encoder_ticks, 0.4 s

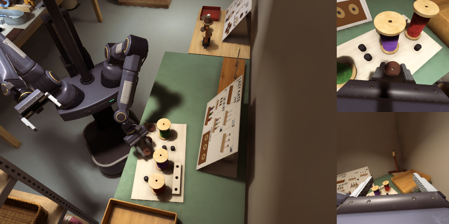R joints 2 -22 -6 135 115 25 42, 432 -220 399, 94 32 -7, 32 -94 -9, 110. L joints -10 54 14 100 74 -45 114, 592 69 53, 64 13 -75, 21 -98 0, 43. Torso joints 494. Camera 1125 -69 1089, -52 28 -81, 54 84 -6
2067,1799,1984,3583,3358,2334,2524,110,1931,2667,2202,3182,2890,1534,3348,43,494

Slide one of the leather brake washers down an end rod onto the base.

2067,1800,1984,3583,3358,2333,2524,110,1956,2503,2227,3232,3039,1522,3210,33,494
